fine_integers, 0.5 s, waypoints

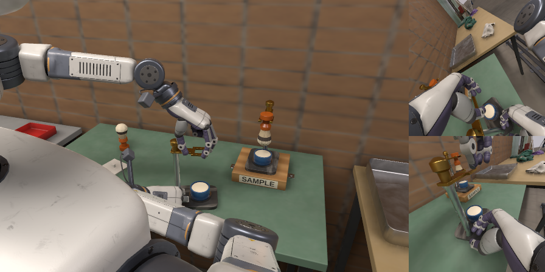R 526 159 31, 65 32 -69, 46 -89 1, 14, tips 15 32 125, 24 61 125, 6 61 125, -10 40 66, -21 39 59. L 545 91 191, 0 1 -100, -37 93 1, 33, tips 15 -23 124, 23 -71 126, 6 -71 126, -10 -41 64, -22 -40 57. Base. Camera -16 -255 584, 77 44 -47, 49 -87 -1
52556,15912,3059,-26599,-6510,-11403,1413,1523,3202,12456,2351,6096,12503,636,6136,12516,-975,3974,6606,-2145,3926,5919,54517,9119,19148,-5959,30795,97,3309,1492,-2272,12415,2341,-7077,12571,590,-7084,12562,-1001,-4065,6384,-2215,-4001,5695,0,0,0

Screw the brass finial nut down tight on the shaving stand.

52711,15865,1467,-26692,-6419,-11055,1860,1517,3250,12404,2352,6137,12484,416,7171,13042,-977,3981,6601,-2101,3929,5990,55754,9809,16816,-6023,30805,42,3193,1498,-2163,12415,2433,-7041,12574,587,-7161,12564,-997,-4040,6616,-2099,-3962,5874,-17,90,6
